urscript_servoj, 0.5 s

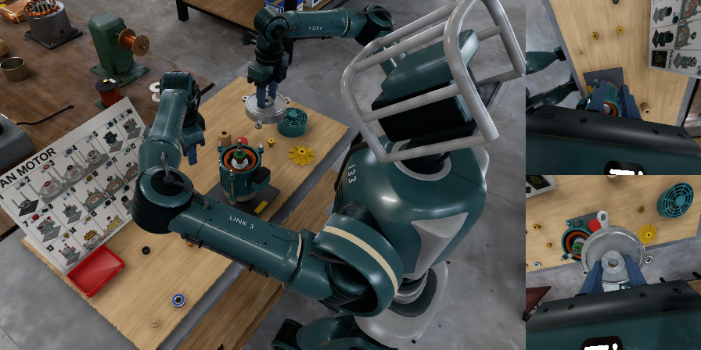R joints 109 35 -87 97 -74 101 -116, 450 -136 333, 1 0 -100, -1 -100 0, 40. L joints 111 24 -105 81 -70 86 -58, 516 102 274, 1 0 -100, 92 -38 1, 24. Torso joints 417. Base. Camera -4 547 979, 36 -54 -76, -81 -58 3
servoj([1.8944, 0.6139, -1.5246, 1.6916, -1.2853, 1.7591, -2.0182]) # right
rq_move(163) # right
servoj([1.9388, 0.4125, -1.8398, 1.4179, -1.2262, 1.5059, -1.0134]) # left
rq_move(199) # left
set_torso([0.417])
set_base([0.000, 0.000, 0.0000])

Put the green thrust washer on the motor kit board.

servoj([1.9171, 0.9338, -1.5453, 1.7743, -1.3096, 1.8197, -2.2533]) # right
rq_move(255) # right
servoj([1.9322, 0.2028, -1.7112, 1.4151, -1.2192, 1.5562, -1.7183]) # left
